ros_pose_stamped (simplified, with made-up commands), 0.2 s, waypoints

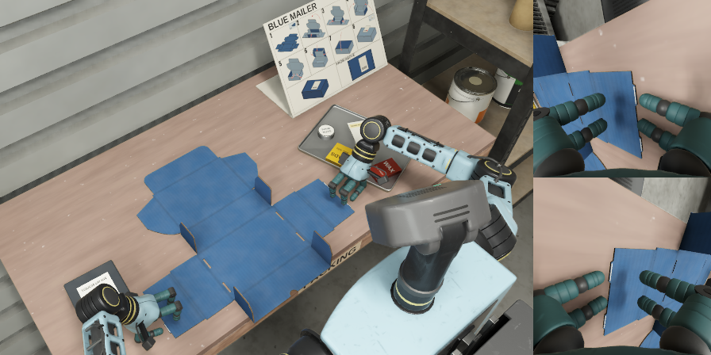R 448 -272 14, -11 54 -84, -16 82 55, 38, tips 19 -27 111, 19 27 111, -19 27 111, -19 -27 111. L 444 274 14, -10 -54 -83, 16 82 -55, 37, tips 19 26 111, 19 -26 111, -19 -26 111, -19 27 111. Base. Camera -116 428 1193, 50 -39 -78, -62 -79 0
right_pose: {position: {x: 0.4484, y: -0.2724, z: 0.0137}, orientation: {x: 0.095, y: -0.954, z: -0.284, w: 0.030}}
right_gripper: {position: 0.0379}
right_thumb: {thumb_x: 0.0186, thumb_y: -0.0270, thumb_z: 0.1113}
right_index: {index_x: 0.0186, index_y: 0.0271, index_z: 0.1114}
right_middle: {middle_x: -0.0186, middle_y: 0.0271, middle_z: 0.1114}
right_ring: {ring_x: -0.0186, ring_y: -0.0270, ring_z: 0.1113}
left_pose: {position: {x: 0.4441, y: 0.2737, z: 0.0144}, orientation: {x: -0.090, y: -0.953, z: 0.287, w: 0.026}}
left_gripper: {position: 0.0366}
left_thumb: {thumb_x: 0.0186, thumb_y: 0.0264, thumb_z: 0.1107}
left_index: {index_x: 0.0186, index_y: -0.0264, index_z: 0.1109}
left_middle: {middle_x: -0.0186, middle_y: -0.0264, middle_z: 0.1109}
left_ring: {ring_x: -0.0186, ring_y: 0.0271, ring_z: 0.1114}
base: {forward: 0.0000, left: 0.0000, turn_left: 0.000}

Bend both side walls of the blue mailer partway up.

right_pose: {position: {x: 0.4486, y: -0.2673, z: 0.0090}, orientation: {x: 0.095, y: -0.952, z: -0.289, w: 0.032}}
right_gripper: {position: 0.0377}
right_thumb: {thumb_x: 0.0186, thumb_y: -0.0275, thumb_z: 0.1112}
right_index: {index_x: 0.0186, index_y: 0.0273, index_z: 0.1113}
right_middle: {middle_x: -0.0186, middle_y: 0.0273, middle_z: 0.1113}
right_ring: {ring_x: -0.0186, ring_y: -0.0279, ring_z: 0.1116}
left_pose: {position: {x: 0.4442, y: 0.2685, z: 0.0091}, orientation: {x: -0.089, y: -0.952, z: 0.291, w: 0.026}}
left_gripper: {position: 0.0369}
left_thumb: {thumb_x: 0.0186, thumb_y: 0.0274, thumb_z: 0.1107}
left_index: {index_x: 0.0186, index_y: -0.0266, index_z: 0.1110}
left_middle: {middle_x: -0.0186, middle_y: -0.0267, middle_z: 0.1110}
left_ring: {ring_x: -0.0186, ring_y: 0.0281, ring_z: 0.1117}
base: {forward: 0.0002, left: 0.0000, turn_left: 0.000}
